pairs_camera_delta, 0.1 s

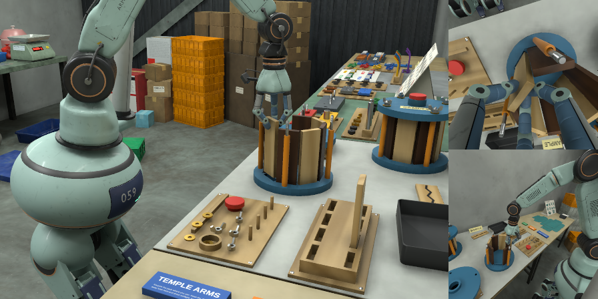R 131 -68 1224, 2 94 33, 92 -15 37, 5, tips 0 -15 145, 5 7 143, -5 7 142. Base. Camera 516, 0 -94 -33

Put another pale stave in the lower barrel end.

position x=+0 y=+6 z=+2 grip=+32 thumb thumb_x=+0 thumb_y=+33 thumb_z=-24 index index_x=-32 index_y=-22 index_z=-36 middle middle_x=+32 middle_y=-22 middle_z=-34 | base forward=+0 left=+0 turn_left=+0.0
